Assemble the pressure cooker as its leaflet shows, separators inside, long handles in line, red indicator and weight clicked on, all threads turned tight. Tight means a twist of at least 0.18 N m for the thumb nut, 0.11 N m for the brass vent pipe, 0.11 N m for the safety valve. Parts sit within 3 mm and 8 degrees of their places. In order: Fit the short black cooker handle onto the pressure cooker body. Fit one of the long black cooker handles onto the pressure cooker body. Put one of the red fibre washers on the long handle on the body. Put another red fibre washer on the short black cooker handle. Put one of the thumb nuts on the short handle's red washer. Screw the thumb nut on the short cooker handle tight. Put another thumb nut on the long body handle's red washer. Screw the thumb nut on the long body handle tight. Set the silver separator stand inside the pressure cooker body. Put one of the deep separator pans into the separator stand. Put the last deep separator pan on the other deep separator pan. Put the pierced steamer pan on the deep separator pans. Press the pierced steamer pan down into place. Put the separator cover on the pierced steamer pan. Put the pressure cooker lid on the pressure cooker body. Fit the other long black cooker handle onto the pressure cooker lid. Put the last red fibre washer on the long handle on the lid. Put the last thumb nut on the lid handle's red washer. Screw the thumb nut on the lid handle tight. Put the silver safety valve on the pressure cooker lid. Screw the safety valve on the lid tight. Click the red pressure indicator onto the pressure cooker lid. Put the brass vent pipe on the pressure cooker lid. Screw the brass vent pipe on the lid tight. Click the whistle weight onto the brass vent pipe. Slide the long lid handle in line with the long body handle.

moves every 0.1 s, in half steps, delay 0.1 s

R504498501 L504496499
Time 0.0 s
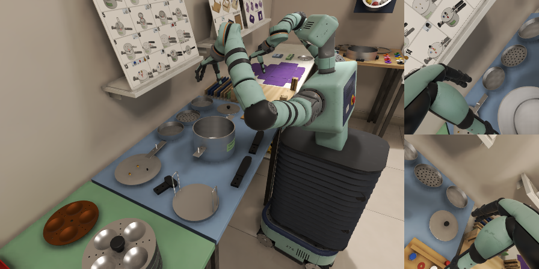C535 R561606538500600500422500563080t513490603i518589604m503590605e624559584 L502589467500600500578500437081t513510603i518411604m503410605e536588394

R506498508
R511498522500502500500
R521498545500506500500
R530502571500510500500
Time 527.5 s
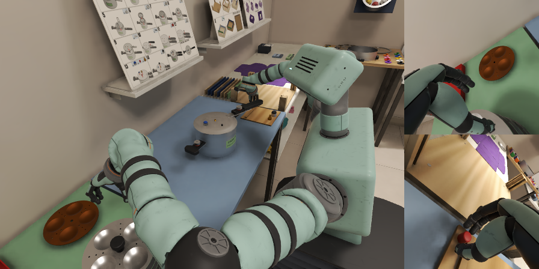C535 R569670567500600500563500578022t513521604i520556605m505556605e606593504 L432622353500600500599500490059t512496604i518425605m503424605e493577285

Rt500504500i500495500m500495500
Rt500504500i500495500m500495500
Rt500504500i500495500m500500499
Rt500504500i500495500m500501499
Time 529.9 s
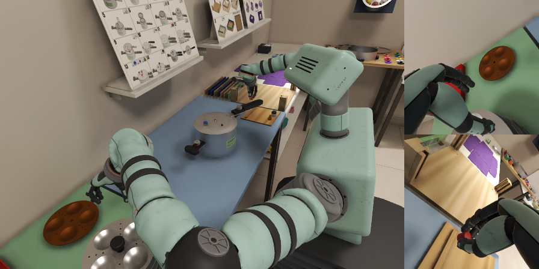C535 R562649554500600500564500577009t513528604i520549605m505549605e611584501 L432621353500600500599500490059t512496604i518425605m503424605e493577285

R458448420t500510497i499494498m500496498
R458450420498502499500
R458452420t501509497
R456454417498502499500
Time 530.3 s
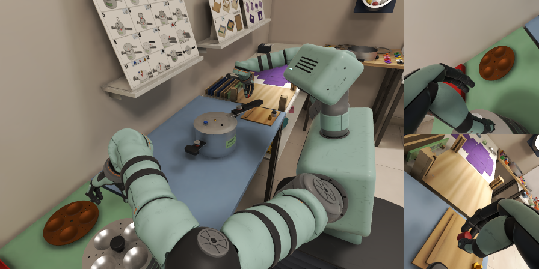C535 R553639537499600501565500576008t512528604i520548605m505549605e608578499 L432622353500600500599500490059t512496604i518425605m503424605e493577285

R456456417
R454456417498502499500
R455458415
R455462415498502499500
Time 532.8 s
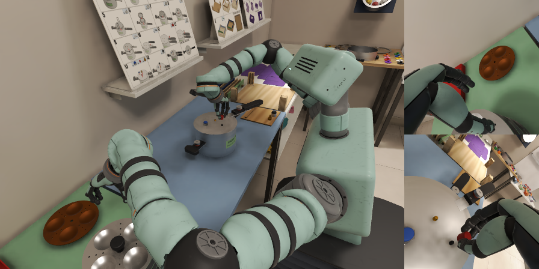C535 R513628466500600500569500573009t513527604i520548605m505549605e563567477 L432622353500600500599500490059t512496604i518425605m503424605e493577285

hold
R504510501
R504520501
R504524499
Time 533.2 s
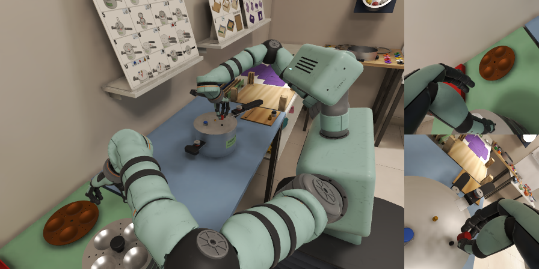C535 R513630466500600500569500573009t513527604i520548605m505549605e562569478 L432622352500600500599500490059t512496604i518425605m503424605e493577285

R504524499
R504516501
R501506502
R502500501
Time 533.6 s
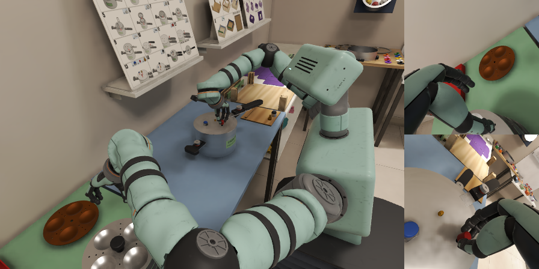C535 R513635466500600500569500573009t513527604i520548605m505549605e561571479 L432622353500600500599500490059t512496604i518425605m503424605e493577285

hold
R504498499
R504498499
R504500499
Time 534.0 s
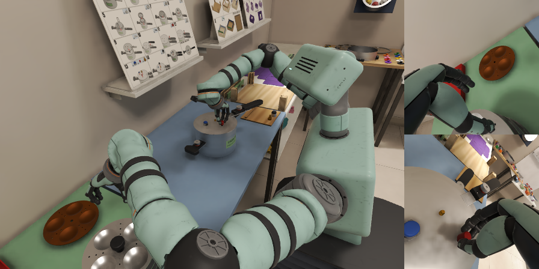C535 R513635466499600500569500573009t513527604i520548605m505549605e561571479 L432622353500600500599500490059t512496604i518425605m503424605e493577285

R506500502
hold
R503498503
R501500502
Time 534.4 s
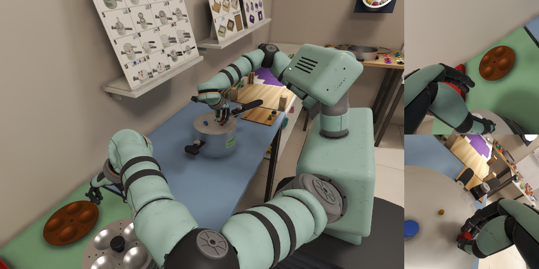C535 R514635466499600500569500573009t513527604i520548605m505549605e561571479 L432622353500600500599500490059t512496604i518425605m503424605e493577285

hold
R502500501501500498500
hold
hold
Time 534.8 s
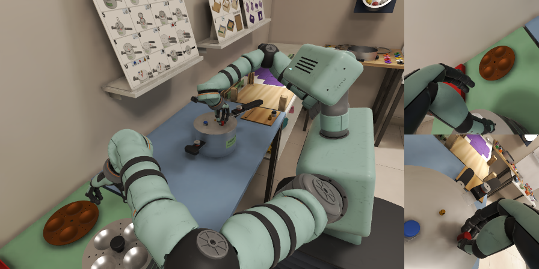C535 R513636466500600500569500573009t513527604i520548605m505549605e561572479 L432622353500600500599500490059t512496604i518425605m503424605e493577285

hold
R504502501t501511497i499494498m500495498
R504504501t502515495i498492497m500493497
R504504501t502516495
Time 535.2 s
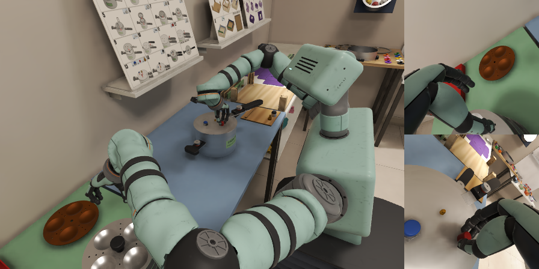C535 R513636466500600500569499573008t513527604i520548605m505549605e560572479 L432622353500600500599500490059t512496604i518425605m503424605e493577285

R504506501i498491497m500493497
R504508501t502519493i499490496m499492496
R504510501t502521492i498489496m499491496
R502512501t502523491i498488495m499490496
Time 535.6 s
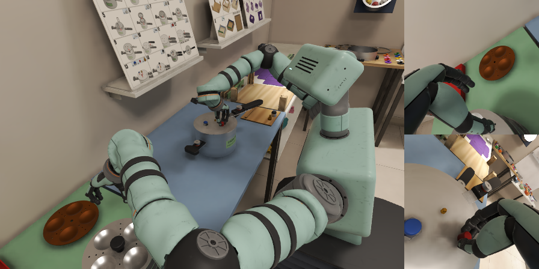C535 R513637466500600500569500573007t513528604i520547605m505548604e560573479 L432622352500600500599500490059t512496604i518425605m503424605e493577285

R502514501
hold
Ri497489495
R503504503
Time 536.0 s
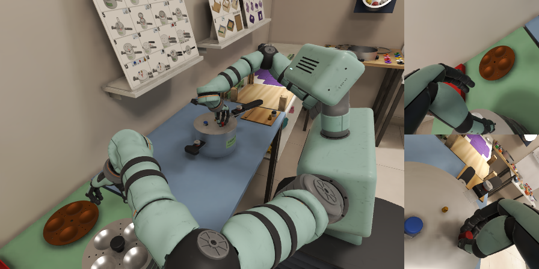C535 R513638466500600500569500573006t513528604i521546605m504548604e560573479 L432622352500600500599500490059t512496604i518425605m503424605e493577285

R504500501
R504496501
R504494501
R504494501
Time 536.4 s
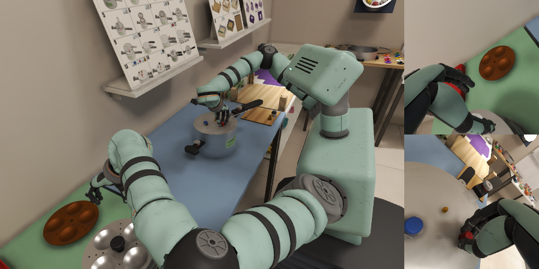C535 R513637466501600500569499573007t512528604i520547605m504548605e560573479 L432622353500600500599500490059t512496604i518425605m503424605e493577285

hold
Rt503517494i498493497m500493496
hold
Rt502514496i498494498m500494497
Rt502510497i498495498m501495498
Rt501508498i499496499m501496499
R504496501t501506498i499496499m501497499
R502494501t501505499i499497499m500498499
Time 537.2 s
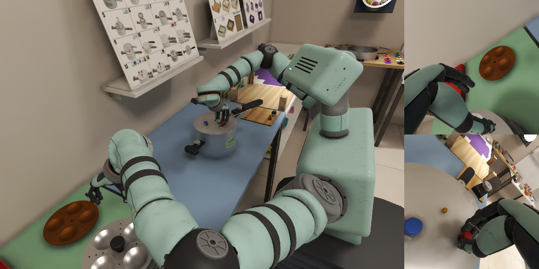C535 R514637466500600500569499573009t512527605i520548605m506549605e560572479 L432622353500600500599500490059t512496604i518425605m503424605e493577285

R502492501t501505499i499497499
Rt501505499m500498499
R504492501
hold
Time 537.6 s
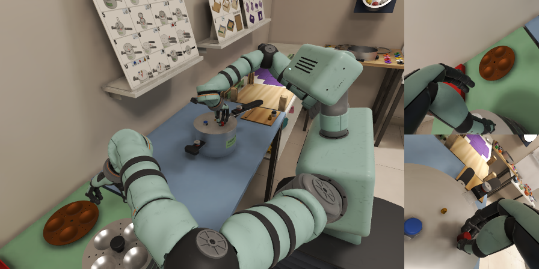C535 R513636466501600500569499573009t513526605i520548606m505549605e561572479 L432622353500600500599500490059t512496604i518425605m503424605e493577285

hold
hold
R502498499
R502500499t501505499
R504502501i500497499
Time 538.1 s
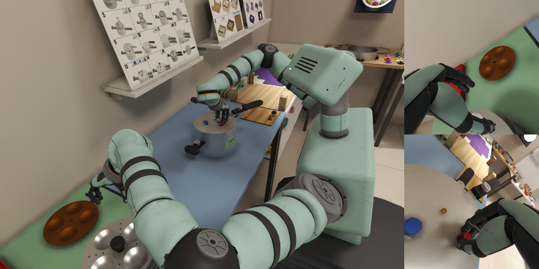C535 R513636466500600500569499573009t513526605i520548606m506549605e560572479 L432622353500600500599500490059t512496604i518425605m503424605e493577285

Rt500504499i500498499m500499499
Rt500502500i500499500m500499500
R504500501t500500499i500501500m500501500
Rt500499500i499502500m500502500
Rt500498500i500503500m500503500
R502498501t500498500i500503500m500503500
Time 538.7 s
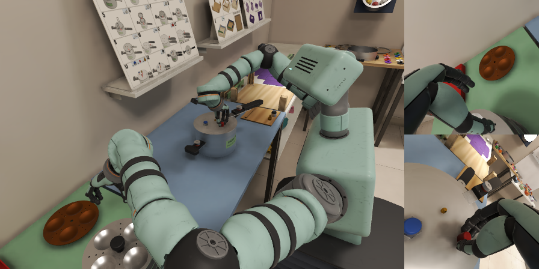C535 R514637466500600500569499573012t513525605i520549605m506550605e560572479 L432622353500600500599500490059t512496604i518425605m503424605e493577285

Rt500495500i500507500m500506500
Rt500492500i500510500m500509500
Rt500495500
hold
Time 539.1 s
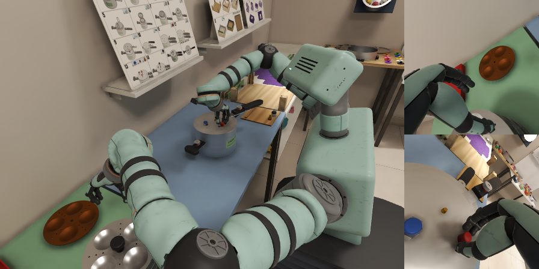C535 R513637466500600500569499573025t512519605i520557606m506557605e560572479 L432622353500600500599500490059t512496604i518425605m503424605e493577285

hold
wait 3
R504496501
R504490501
R504480501
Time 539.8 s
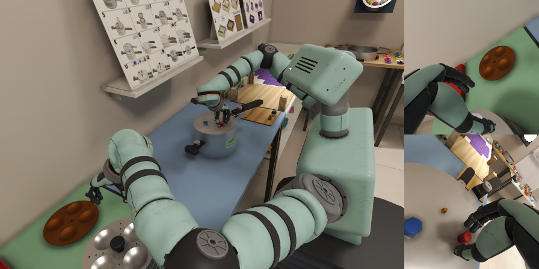C535 R513637466500600500569499573030t512518605i520561606m506560605e561572479 L432622353500600500599500490059t512496604i518425605m503424605e493577285

R502470499
R502462499
R504458501
R504460501
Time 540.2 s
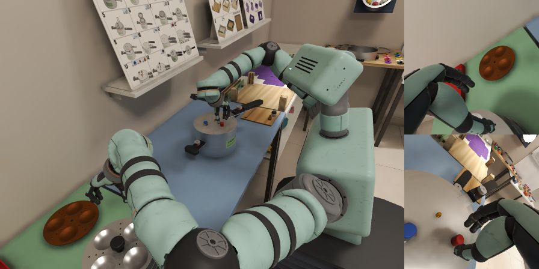C535 R513630466500600500569500573030t512518605i520561606m506560605e562567477 L432622353500600500599500490059t512496604i518425605m503424605e493577285

R504474501
hold
hold
R502498501
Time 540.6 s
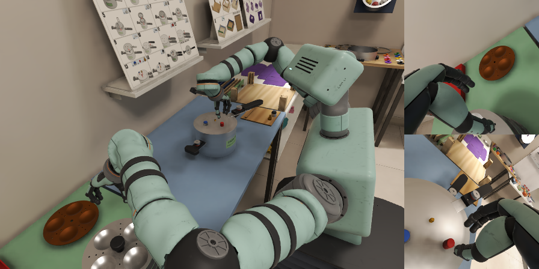C535 R513626466500600500569499573030t512518605i520561606m506560605e563565476 L432622353500600500599500490059t512496604i518425605m503424605e493577285

R503498503t500499500i500501500m500502500
R502498515499504502500t500498500i500502500
R504496532499510502500
R508494560500518500500
R516494583500524500500e520510524
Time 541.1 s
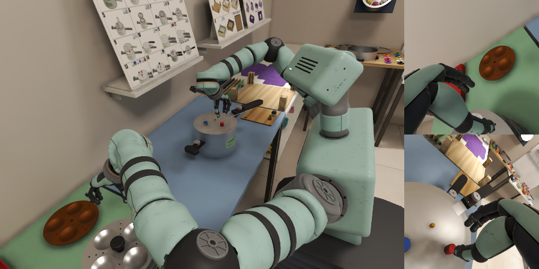C535 R514626471500600500573500569033t512516605i520562606m506562605e565565478 L432622352500600500599500490059t512496604i518425605m503424605e493577285

R526492594500528500500e525514530
R536490597500530500500e529506524
R545490593500532500500e531504523
R553490587502532501500
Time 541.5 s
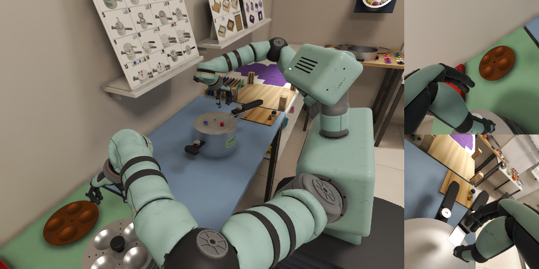C535 R521624495500600499588500548034t512516605i520563606m506562605e573567484 L432622353500600500599500490059t512496604i518425605m503424605e493577285

R562494583502530501500
R567498579502530501500
R573502574502530499500
R576506569501530498500
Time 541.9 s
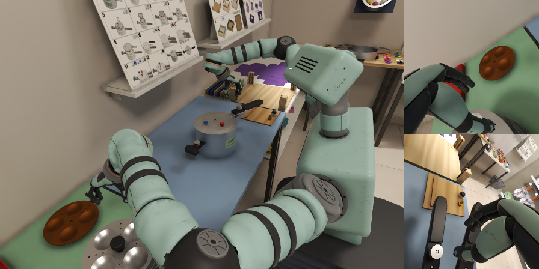C535 R533624510500600500596501529034t512516605i520563606m506562605e583568490 L432622353500600500599500490059t512496604i518425605m503424605e493577285

R581512560500530500500
R587520553502530501500
R589528545502530499500
R589536537501530498500
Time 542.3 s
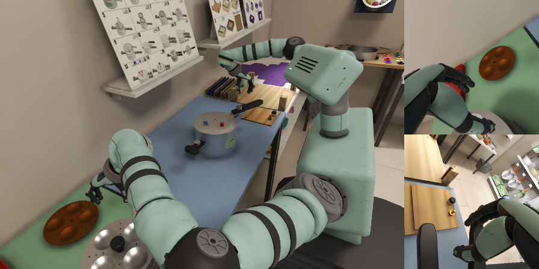C535 R551628524499600500600501506034t512516605i520563606m506562605e596571495 L432622353500600500599500490059t512496604i518425605m503424605e493577285

R586546528500530500500
R584552519500532500500
R582558510501532498500
R578562503501530498500
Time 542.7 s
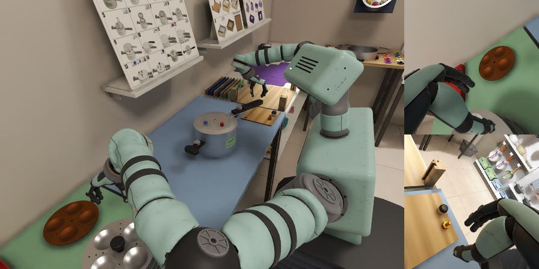C535 R570639530500600500598500482034t512516605i520563606m506562605e610579499 L432622353500600500599500490059t512496604i518425605m503424605e493577285

R569564496500528500500
R558560491500524500500
R539542492500518500500
R522524494500512500500
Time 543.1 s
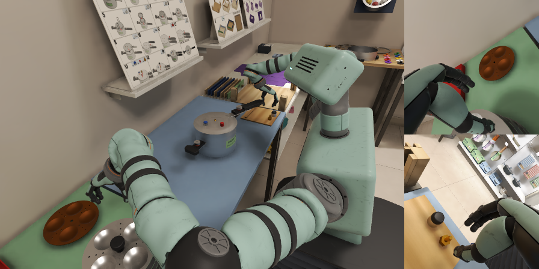C535 R584654529500600500593500462034t512516605i520563606m506562605e620585500 L432621353500600500599500490059t512496604i518425605m503424605e493577285

R512510495500506500500
hold
hold
hold
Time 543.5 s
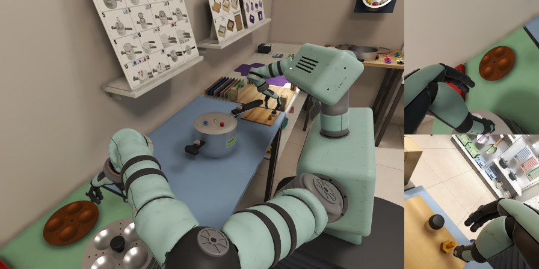C535 R586656529500600500591500459034t512516605i520563606m506562605e621586500 L432622353500600500599500490059t512496604i518425605m503424605e493577285

hold
hold
R499496496
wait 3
R501514498
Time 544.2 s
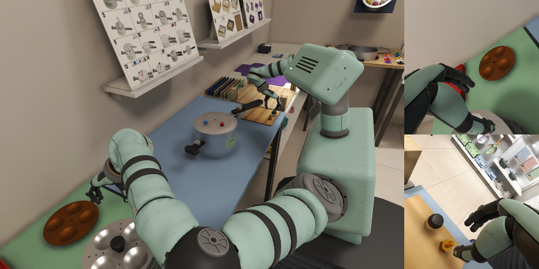C535 R586656528500600500591500459034t512516605i520563606m506562605e620586500 L432622353500600500599500490059t512496604i518425605m503424605e493577285

R501532498
R501538496
R501536496500502500500
R502528499
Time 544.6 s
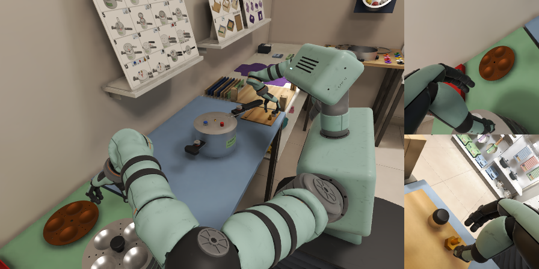C535 R585664528500600500591499458034t512516605i520563606m506562605e618588501 L432622353500600500599500490059t512496604i518425605m503424605e493577285

R502518499
R503512497
R502512499
R501512498
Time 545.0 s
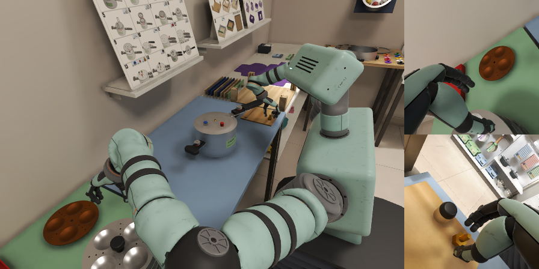C535 R586668528500600500591500458034t512516605i520563606m506562605e617590502 L432621353500600500599500490059t512496604i518425605m503424605e493577285

R501512498
hold
hold
hold
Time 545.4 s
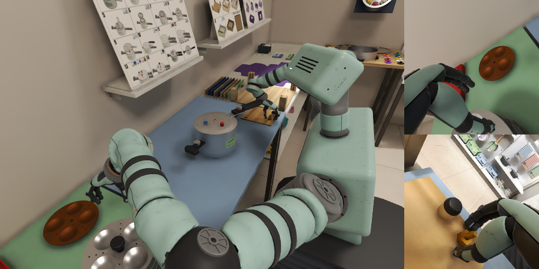C535 R585671528500600500591500458034t512516605i520563606m506562605e616591502 L432622353500600500599500490059t512496604i518425605m503424605e493577285

Rt500507500i500494500m500495500
hold
Ri500494500m500495500
Rt500506500i500494500m500495500
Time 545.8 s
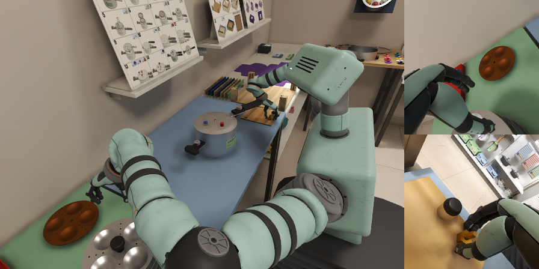C535 R585671528500600500591500458023t512522605i520557606m506558605e616590502 L432622353500600500599500490059t512496604i518425605m503424605e493577285

Rt500505500i500494500m500495500
Rt500506500i500494500m500495500
Rt500502499i500498499m500499500
Rt501507498i499497499m499498499
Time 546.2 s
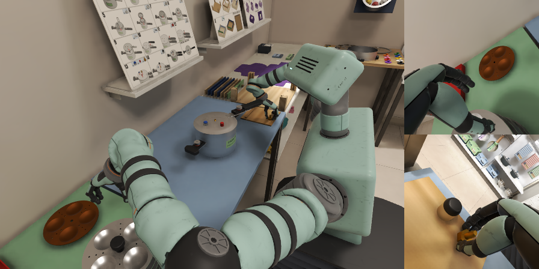C535 R586670528500600500591500458017t512524605i521554606m506555606e616590502 L432621353500600500599500490059t512496604i518425605m503424605e493577285

Rt501512496i499495498m499496498
Rt502515496i499493498m499495498
R501494498m500495498
R501486498i499492498m500494498
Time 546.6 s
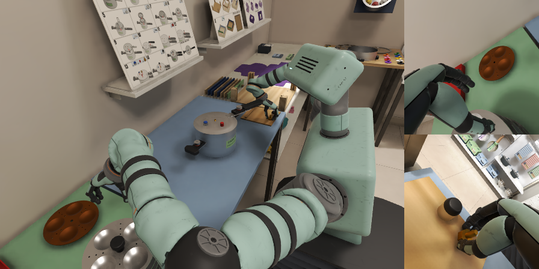C535 R585670528500600500591500458015t513527605i521554606m505554605e616590502 L432622353500600500599500490059t512496604i518425605m503424605e493577285

R502474499
R502466499t501512496
R501460498
R501458498
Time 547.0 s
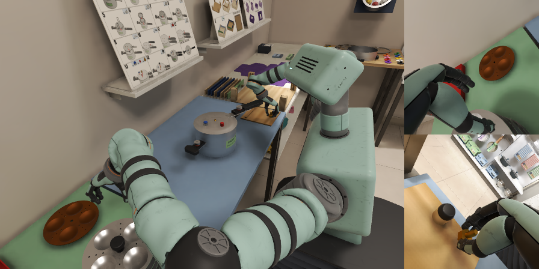C535 R585664528500600500591500458014t513526605i521553606m505554605e618588501 L432621353500600500599500490059t512496604i518425605m503424605e493577285

R502468499
hold
hold
hold
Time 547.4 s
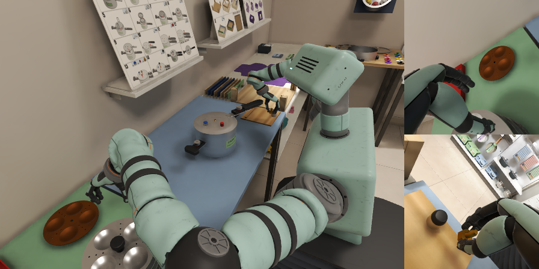C535 R586660528500600500591500458014t513526604i521553606m505554605e620588501 L432622353500600500599500490059t512496604i518425605m503424605e493577285

R491488502500490500500
R478478504500478500500
R459466505500462500500
R442454507500446500500
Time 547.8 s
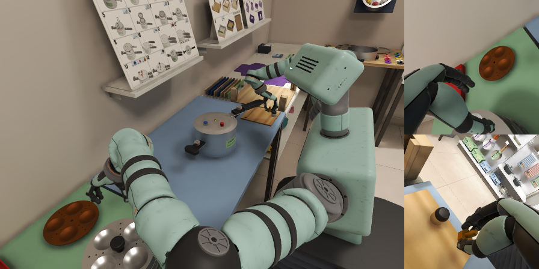C535 R580656529500600499597500474014t513526604i521553606m505554605e616586501 L432621353500600500599500490059t512496604i518425605m503424605e493577285

R432450504502436501500
R428452499502434501500
R425454494500434500500
R425456488499434502500
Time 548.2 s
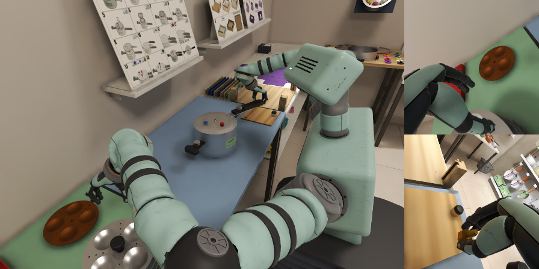C535 R564646529501600500597499524014t513526604i521553606m505554605e607580500 L432622353500600500599500490059t512496604i518425605m503424605e493577285

R424460481499434502500
R423462477500434500500
R424466473500434500500
R426470467501434502500
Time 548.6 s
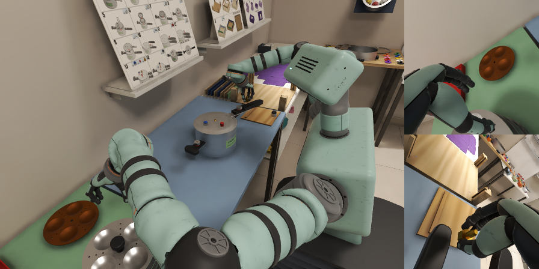C535 R544638524501600500568499573014t513526604i521553606m505554605e600575497 L432622353500600500599500490059t512496604i518425605m503424605e493577285

R426472461499434502500
R429474456499434502500
R432476452499434502500
R434478446499434502500
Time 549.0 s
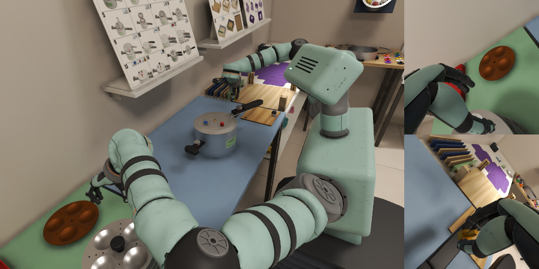C535 R530633515501600500529499596014t513526604i521553606m505554605e596572495 L432622353500600500599500490059t512496604i518425605m503424605e493577285

R437482441499434502500
R442486438498434501500
R446488433498434501500t500512496i498492497
R451488428497434503500
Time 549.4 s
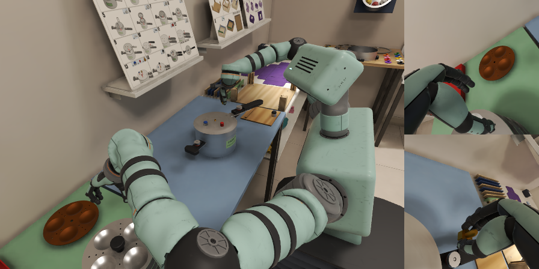C535 R516630501501600501479500598014t513526604i521553606m505554605e593571494 L432622353500600500599500490059t512496604i518425605m503424605e493577285

R459490424497434503500
R468492421498434501500
R478494423498438501500
R486496430498446501500
